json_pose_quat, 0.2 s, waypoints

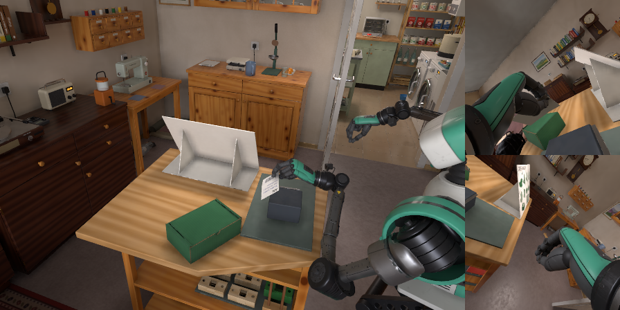R 457 -329 216, 25 8 -97, 93 27 26, 0, tips 15 41 124, 24 50 125, 6 50 124, -10 41 60, -22 41 54. L 546 82 176, 73 43 -53, -45 -29 -85, 0, tips 15 -42 123, 24 -53 125, 6 -53 125, -10 -42 56, -22 -42 51. Base. Camera 19 886 791, 59 -64 -49, -72 -70 3
{"right": {"position": [0.457, -0.329, 0.216], "rotation": [0.076, 0.594, 0.794, 0.105], "gripper": 0.000, "thumb": [0.015, 0.041, 0.124], "index": [0.024, 0.050, 0.125], "middle": [0.006, 0.050, 0.124], "ring": [-0.010, 0.041, 0.060], "little": [-0.022, 0.041, 0.054]}, "left": {"position": [0.546, 0.082, 0.176], "rotation": [0.420, -0.764, 0.426, -0.243], "gripper": 0.000, "thumb": [0.015, -0.042, 0.123], "index": [0.024, -0.053, 0.125], "middle": [0.006, -0.053, 0.125], "ring": [-0.010, -0.042, 0.056], "little": [-0.022, -0.042, 0.051]}, "base": [0.000, 0.000, 0.000]}

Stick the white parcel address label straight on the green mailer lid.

{"right": {"position": [0.456, -0.333, 0.215], "rotation": [0.075, 0.595, 0.794, 0.103], "thumb": [0.015, 0.044, 0.123], "index": [0.023, 0.048, 0.124], "middle": [0.006, 0.048, 0.124], "ring": [-0.010, 0.040, 0.061], "little": [-0.021, 0.041, 0.054]}, "left": {"position": [0.545, 0.077, 0.177], "rotation": [0.418, -0.762, 0.431, -0.245], "thumb": [0.016, -0.056, 0.118], "index": [0.022, -0.044, 0.122], "middle": [0.005, -0.044, 0.121], "ring": [-0.010, -0.041, 0.058], "little": [-0.021, -0.042, 0.051]}, "base": [0.001, 0.007, 0.000]}
